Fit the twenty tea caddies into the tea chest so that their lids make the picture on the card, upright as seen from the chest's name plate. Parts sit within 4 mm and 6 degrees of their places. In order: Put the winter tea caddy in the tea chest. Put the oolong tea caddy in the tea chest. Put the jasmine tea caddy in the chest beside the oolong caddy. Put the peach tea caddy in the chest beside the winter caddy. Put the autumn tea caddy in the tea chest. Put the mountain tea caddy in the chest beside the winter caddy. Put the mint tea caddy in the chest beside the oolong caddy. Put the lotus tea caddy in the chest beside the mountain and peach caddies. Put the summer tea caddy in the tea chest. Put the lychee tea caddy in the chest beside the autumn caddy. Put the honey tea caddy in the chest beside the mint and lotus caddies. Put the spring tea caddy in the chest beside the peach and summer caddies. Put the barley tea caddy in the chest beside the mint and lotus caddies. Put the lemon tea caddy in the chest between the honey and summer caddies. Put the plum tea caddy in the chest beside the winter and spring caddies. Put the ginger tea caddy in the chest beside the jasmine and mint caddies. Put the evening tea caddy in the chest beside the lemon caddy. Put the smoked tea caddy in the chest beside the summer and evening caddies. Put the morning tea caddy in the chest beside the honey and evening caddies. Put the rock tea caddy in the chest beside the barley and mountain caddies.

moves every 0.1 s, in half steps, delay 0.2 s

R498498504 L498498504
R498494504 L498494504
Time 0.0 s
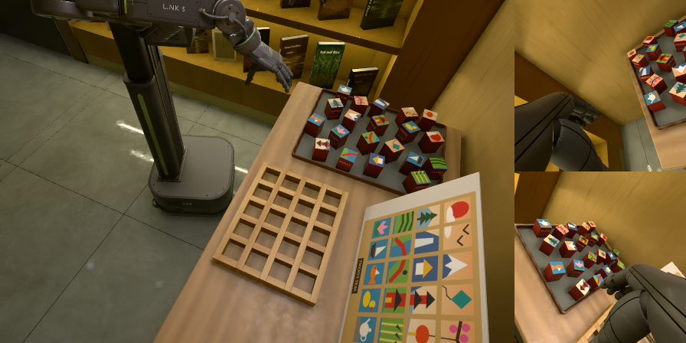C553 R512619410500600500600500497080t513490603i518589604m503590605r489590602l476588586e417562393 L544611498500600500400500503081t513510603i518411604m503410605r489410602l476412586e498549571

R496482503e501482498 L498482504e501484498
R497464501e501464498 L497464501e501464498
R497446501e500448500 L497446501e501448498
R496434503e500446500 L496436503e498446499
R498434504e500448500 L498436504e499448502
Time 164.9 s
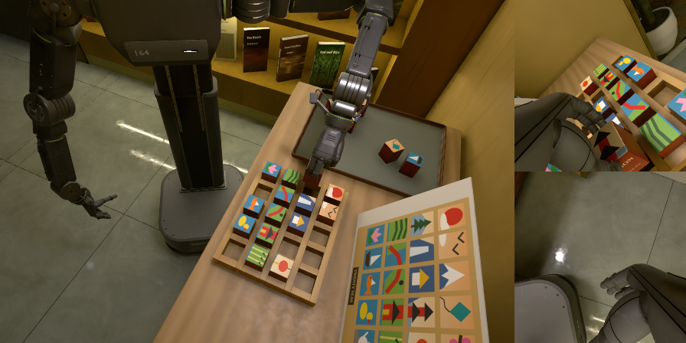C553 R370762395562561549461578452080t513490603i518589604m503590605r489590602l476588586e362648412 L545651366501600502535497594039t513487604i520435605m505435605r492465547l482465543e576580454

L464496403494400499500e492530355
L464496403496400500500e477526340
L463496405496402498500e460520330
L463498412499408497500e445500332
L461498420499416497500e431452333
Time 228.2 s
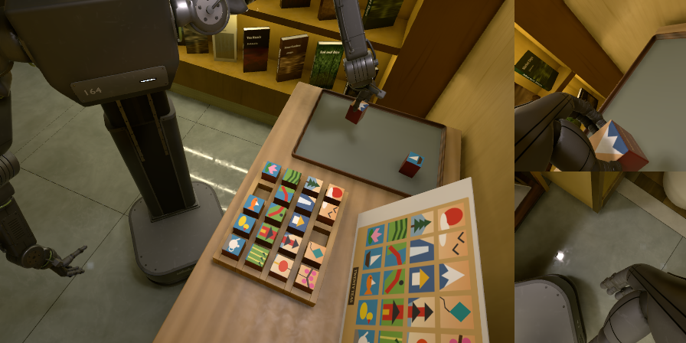C553 R360762343548561563475578443080t513490603i518589604m503590605r489590602l476588586e348648357 L588652429500600500428500430039t513487604i520435605m505435605r492466551l483467546e538557457

L486496370500596500500
L481500367497598501500
L476500369497598501500t501481496r500499498l500499499
L470500370497598501500
L465500375498598499500
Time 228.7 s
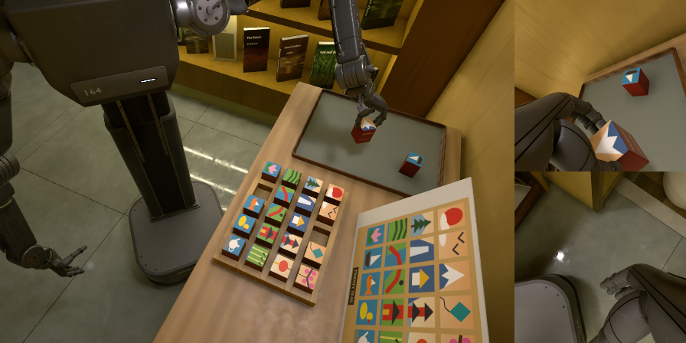C553 R360762343548561563475578443080t513490603i518589604m503590605r489590602l476588586e348648357 L586650404500600501401500485039t513487604i519435605m505435605r492466549l482467544e539558455

L460500376498600499500
L456500379498600499500
L451500380497598501500r499499499l500499499
L446500382499598502500
L440500384497598501500
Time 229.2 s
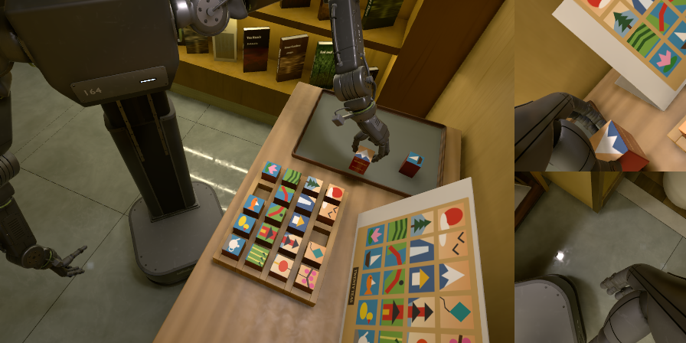C553 R360762343548561563475578443080t513490603i518589604m503590605r489590602l476588586e348648357 L578650377500600501417500556039t513487604i519435606m505435605r492466548l482466543e543564451

L435498385497598501500
L429498387497598501500
L425500391497598501500
L421500394497596501500
L423500404497588501500e499624413
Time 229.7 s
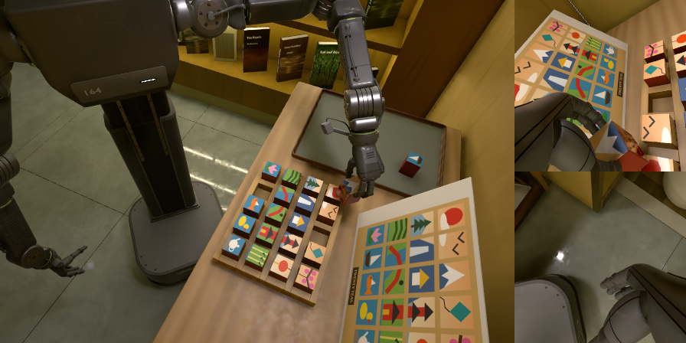C553 R360762343548561563475578443080t513490603i518589604m503590605r489590602l476588586e348648357 L565650351501600501477499597039t513487604i519435606m505435605r491465547l482465543e548579444

L428498418499576502500
L445498441497556501500
L463502464497536501500
L481522485498518499500t500482497r500499500
L491544495
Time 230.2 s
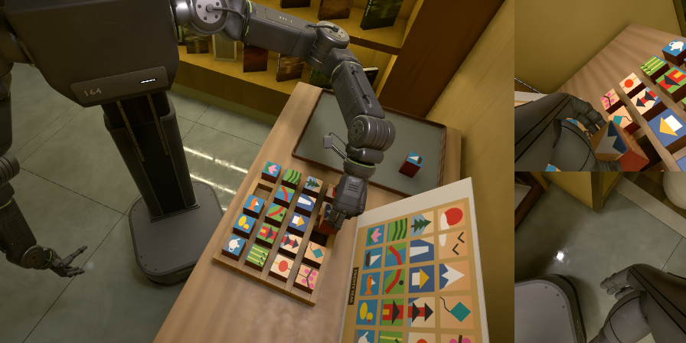C553 R360762343548561563475578443080t513490603i518589604m503590605r489590602l476588586e347648357 L551650333500600500534500594039t513487604i519435606m505435605r491465547l482465543e548604428

L497556501
L499554502
L501536503
hold
Lt501483497i500508499m500508498
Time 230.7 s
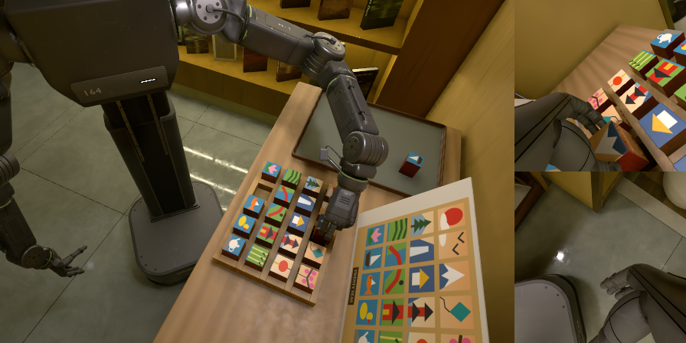C553 R360762343548561563475578443080t513490603i518589604m503590605r489590602l476588586e347648357 L549660331500600500538500592039t512487604i519435606m505435605r491464547l482465543e546609424

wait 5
L498498504
hold
hold
hold
hold
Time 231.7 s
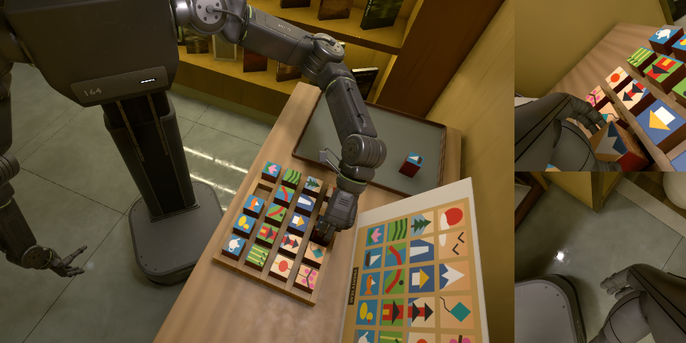C553 R360762343548561563475578443080t513490603i518589604m503590605r489590602l476588586e347648357 L550661332500600500538500592039t512487604i520435606m505435605r491464547l482465543e546610424

L495498502502500501500t502484497
L492500502
L492502502
L495504504t502483497
L498508504t502482497i499509499m500509498
L499510502
L499512502
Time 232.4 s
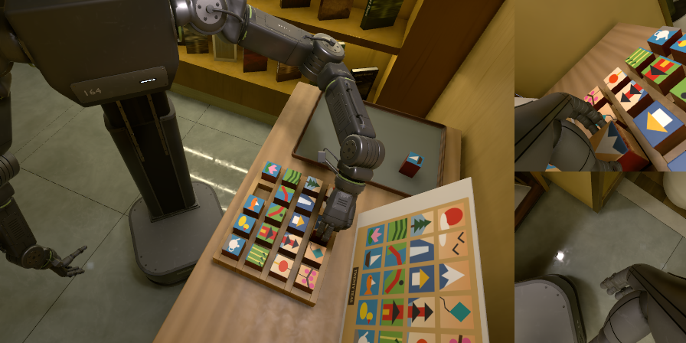C553 R360762343548561563475578443080t513490603i518589604m503590605r489590602l476588586e347648357 L549662332500600501538500592039t513487604i520435606m505435605r491464547l482465543e546610424

L499512502
L499512502t501483497i499508498m500508498
L497512501t501484497
L497512501
L499512502t501482497i500509499m499509498
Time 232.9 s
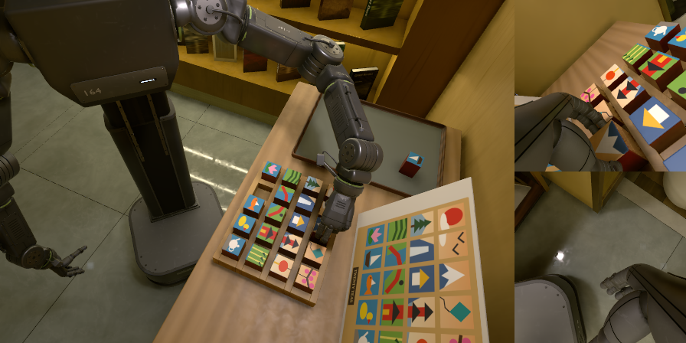C553 R360762343548561563475578443080t513490603i518589604m503590605r489590602l476588586e347648357 L549665332500600501538500592039t513487604i520435606m505435605r491464547l482465543e545611424

L499512502t501481497
L499512502t501481496
L496512503
L498512504
L499510502t501483497
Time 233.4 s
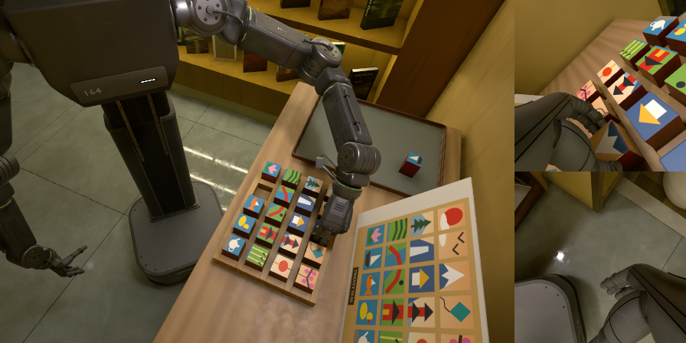C553 R360762343548561563475578443080t513490603i518589604m503590605r489590602l476588586e347648357 L549668332500600501538500592039t513487605i520435606m505435605r491464547l482465543e545613424

hold
Lt501484498i499508499m500508498
L499504502
Lt501484497
hold
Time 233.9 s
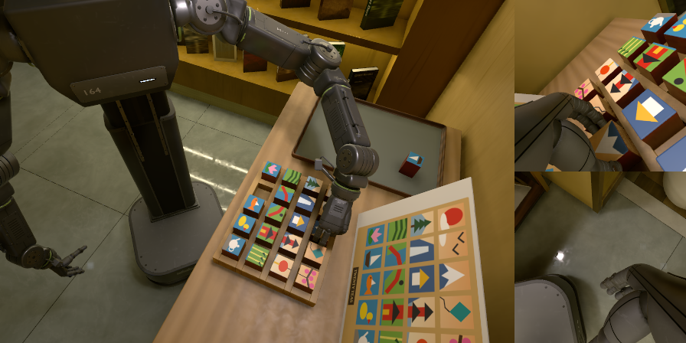C553 R360762343548561563475578443080t513490603i518589604m503590605r489590602l476588586e348648357 L549669332500600500538500592039t512487605i520435606m505435605r491464547l482465543e544614424

Lt501491499i500504499m500504499
L499502502t500499500i500501500m500501500
L499500502500500500500t500501500i500499500m500499500
Lt500501500i500498500m500498500
L499490502t500501500i500497500m500497500
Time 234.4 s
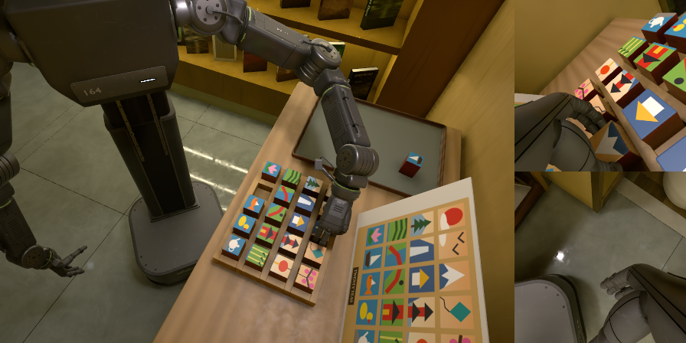C553 R360762343548561563475578443080t513490603i518589604m503590605r489590602l476588586e348648357 L549669332500600500538500592041t512489605i520435606m505435605r491464547l482465543e544614424

L499472502t500502500i500497500m500496500
L502454508501496498500t500504500i500495500m500494500r500500501l500500501
L510446524501490498500t500503500m500496500r500502505l500502504
L524452552500478500500i500498500m500498500r500501504l500501503
L546470584500466500500l501501505
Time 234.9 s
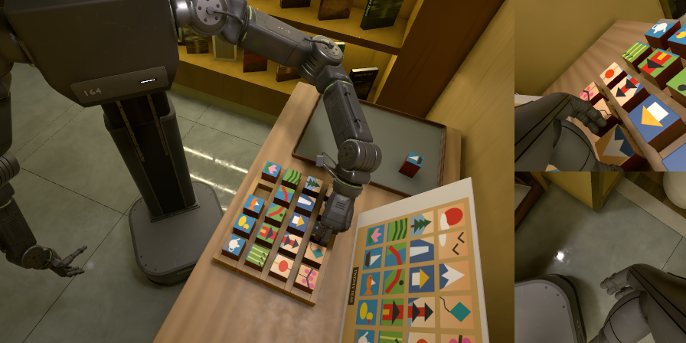C553 R360762343548561563475578443080t513490603i518589604m503590605r489590602l476588586e347648357 L549664332500600500537500593050t512492605i520430606m505430605r491464548l482465543e545612425

L566486609500452500500r500502503
L582496622500444500500r500502503l501501503
L593498623502440501500t500499500
L602498619502438501500r500500502l500500501
L612496613500436500500
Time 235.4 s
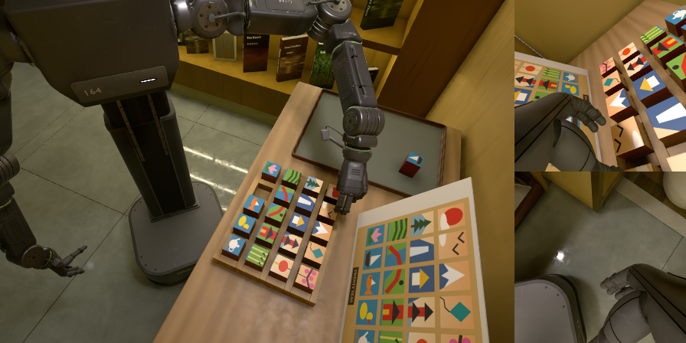C553 R360762343548561563475578443080t513490603i518589604m503590605r489590602l476588586e347648357 L562660352500600500507500600052t512493605i520429606m505429605r492467554l482467549e548592441

L619496608501436498500r500499501
L627498602501436498500r500499501
L631498594501436498500
L637498583501436498500
L643498573501436498500
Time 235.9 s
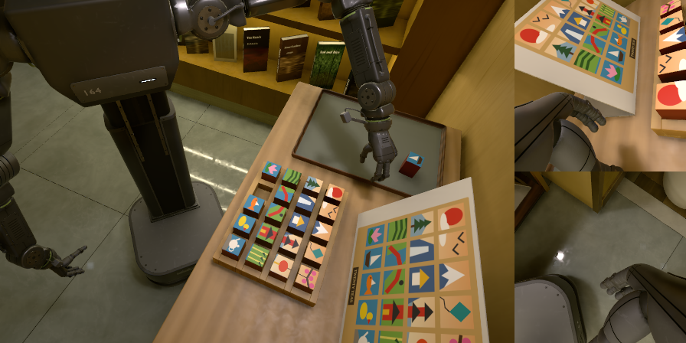C553 R360762343548561563475578443080t513490603i518589604m503590605r489590602l476588586e348648357 L587659376500600500460500591051t512492605i520429606m505429605r492466555l482467550e546570445

L642502561501440498500
L640510553501444498500
L621518545501450498500
L590530535501462498500
L554530522501474498500
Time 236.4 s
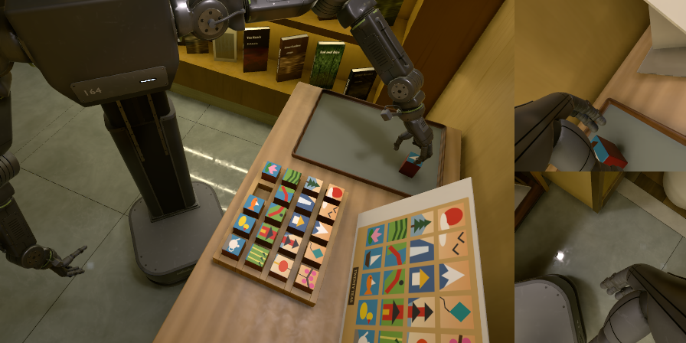C553 R360762343548561563475578443080t513490603i518589604m503590605r489590602l476588586e348648357 L618660389500600500424500565051t512492605i520429606m505429605r492466556l482467550e548578444

L522522510
L505510503
hold
hold
hold
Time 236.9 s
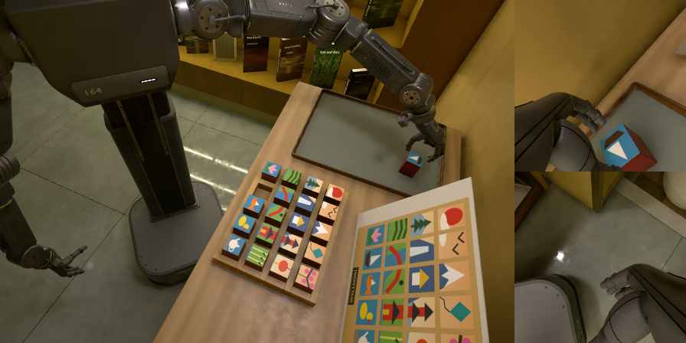C553 R360762343548561563475578443080t513490603i518589604m503590605r489590602l476588586e348648357 L628664393500600500415500553051t512492605i520429606m505429605r492466556l482467550e547595441

hold
hold
L496498500
hold
L496498500
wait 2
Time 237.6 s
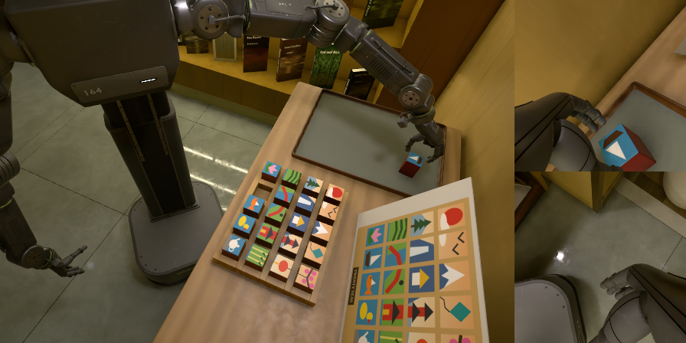C553 R360762343548561563475578443080t513490603i518589604m503590605r489590602l476588586e348648357 L627665393500600500415500553051t512492605i520429606m505429605r492466556l482467550e547595441

hold
L496504498499502502500
L496512495
L496524495
L498530499
L497524501
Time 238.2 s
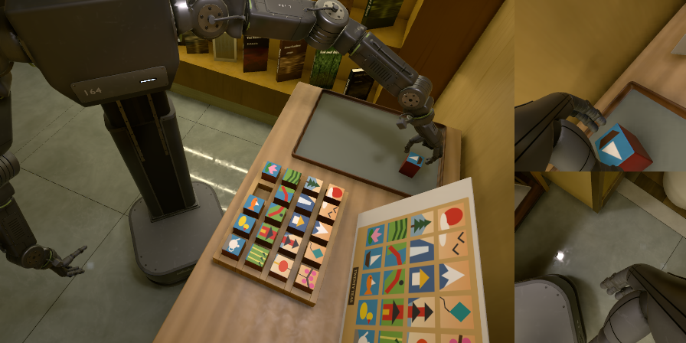C553 R360762343548561563475578443080t513490603i518589604m503590605r489590602l476588586e348648357 L627666392499600500416500554051t512492605i520429606m505429605r492466556l482467550e547596440

hold
hold
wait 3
L499498502
L499496502
hold
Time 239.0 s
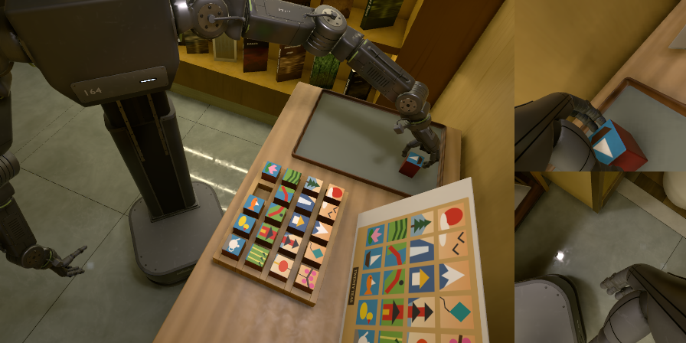C553 R360762343548561563475578443080t513490603i518589604m503590605r489590602l476588586e348648357 L627670392500600500416500554051t512492605i520429606m505429605r492466556l482467550e547600439

hold
Lt500496500i500504500m500505500
hold
Lt500496500i500505500m500505500
Lt500496500i500505500m500505500
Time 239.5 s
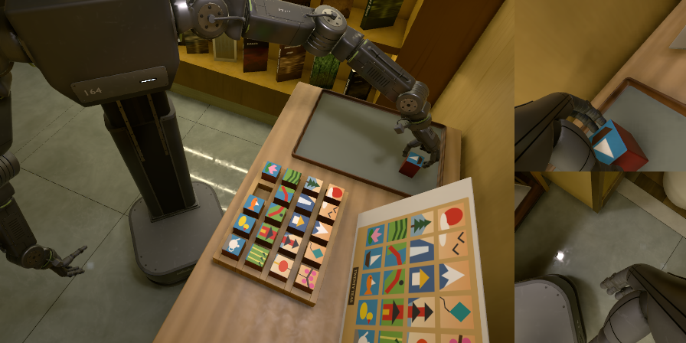C553 R360762343548561563475578443080t513490603i518589604m503590605r489590602l476588586e348648357 L627670392500600500416500554047t512491605i520431606m505431605r492466556l482467550e547600439

Lt500496500
L499494502i500502500m500501500
L499474502t501489498i499504499m500504499r500500498l500500499
L496450503t502482497i499507499m500507498l501500498
L487418500501508498500t501482497i499508499m500508498r500500497
L471400495501520498500t501481496i499511498m500511497l501500498
